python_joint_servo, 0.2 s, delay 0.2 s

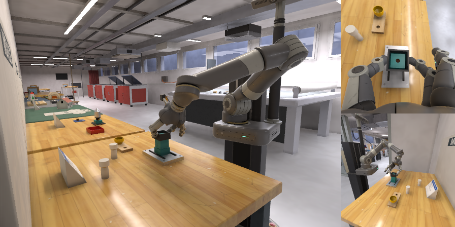R joints -62 54 -83 117 -4 63 152, 469 -173 117, -19 -65 -73, -97 24 4, 52, tips 0 -39 176, 30 95 176, 0 36 178, -30 95 176. Torso joints 691. Base. Camera 1099 422 350, -75 -64 -17, -65 76 -2
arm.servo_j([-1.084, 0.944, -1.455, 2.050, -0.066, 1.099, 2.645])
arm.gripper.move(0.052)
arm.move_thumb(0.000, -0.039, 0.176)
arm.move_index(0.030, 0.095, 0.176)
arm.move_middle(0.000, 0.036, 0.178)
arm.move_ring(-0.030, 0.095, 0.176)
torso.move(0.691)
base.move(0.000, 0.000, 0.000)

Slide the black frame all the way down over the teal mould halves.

arm.servo_j([-1.051, 0.993, -1.384, 2.074, 0.016, 1.022, 2.679])
arm.gripper.move(0.037)
arm.move_thumb(0.000, -0.024, 0.172)
arm.move_middle(0.000, 0.013, 0.172)
